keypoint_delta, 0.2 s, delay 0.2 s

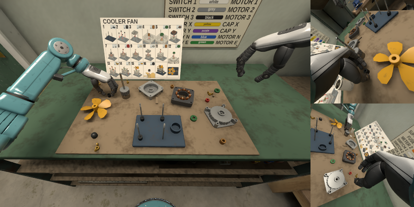R 288 197 294, 0 100 0, -70 0 71, 30, tips 15 24 124, 23 69 125, 6 69 125. L -224 366 396, 1 100 0, -100 1 -8, 25, tips 15 -26 125, 24 -67 126, 6 -66 126. Base. Head 0 48. Camera 399, 0 74 67, 100 0 0

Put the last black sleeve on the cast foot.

R500500500503500497497500503t500500500i500500500m500500500 L500506500504500500496500500t500498500i500502500m500501500 B500500500
